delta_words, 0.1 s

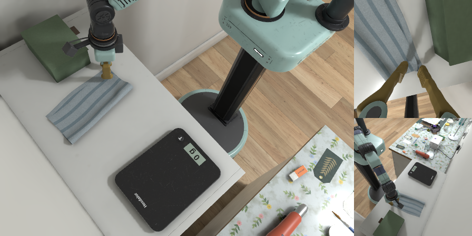R -118 694 460, -5 100 -1, -17 0 99, 26. Camera 728, 10 90 42, 99 -11 0

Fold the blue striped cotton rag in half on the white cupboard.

R up 3 near 1 cw 1
